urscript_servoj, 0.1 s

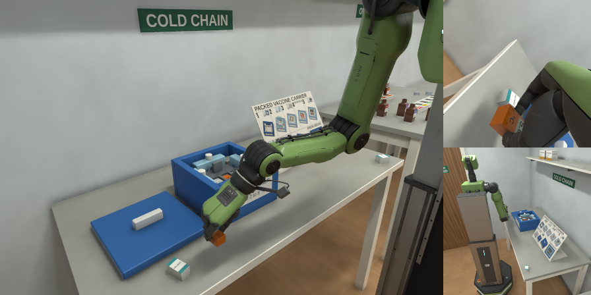R joints -6 11 102 -55 -17, 464 -262 95, 9 -37 -93, 97 26 -1, 14, tips 15 26 124, 15 65 125, 6 45 63, -10 43 56. Torso joints 874. Base. Camera 688 227 548, -42 -82 -39, -88 47 -4
servoj([-0.1050, 0.2000, 1.7785, -0.9633, -0.3029])
rq_move(217)
set_thumb([0.015, 0.026, 0.124])
set_index([0.015, 0.065, 0.125])
set_middle([0.006, 0.045, 0.063])
set_ring([-0.010, 0.043, 0.056])
set_torso([0.874])
set_base([0.000, 0.000, 0.0000])

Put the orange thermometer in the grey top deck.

servoj([-0.1040, 0.1966, 1.7464, -0.9330, -0.3054])
rq_move(255)
set_thumb([0.016, 0.042, 0.119])
set_index([0.018, 0.050, 0.120])
set_ring([-0.010, 0.043, 0.055])
set_torso([0.899])
set_base([0.000, 0.000, -0.0002])
